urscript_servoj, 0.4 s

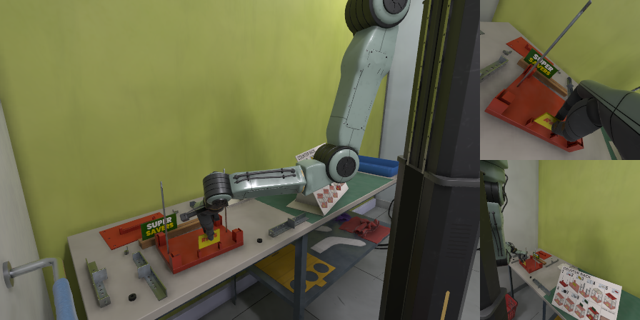R joints -25 7 83 -46 -88 76, 546 45 95, -4 -21 -98, 59 -79 14, 0, tips 19 44 149, 23 61 150, 8 53 76, -13 51 68. Torso joints 831. Base. Camera 287 761 528, 19 -95 -24, -98 -19 -2
servoj([-0.4312, 0.1196, 1.4428, -0.7989, -1.5398, 1.3308])
rq_move(255)
set_thumb([0.019, 0.044, 0.149])
set_index([0.023, 0.061, 0.150])
set_middle([0.008, 0.053, 0.076])
set_ring([-0.013, 0.051, 0.068])
set_torso([0.831])
set_base([0.000, 0.000, 0.0000])

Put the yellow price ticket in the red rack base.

servoj([-0.3987, 0.1400, 1.4290, -0.7459, -1.5499, 1.2993])
rq_move(254)
set_thumb([0.022, 0.057, 0.145])
set_index([0.024, 0.057, 0.148])
set_middle([0.008, 0.054, 0.076])
set_ring([-0.013, 0.051, 0.067])
set_base([0.000, 0.000, 0.0004])
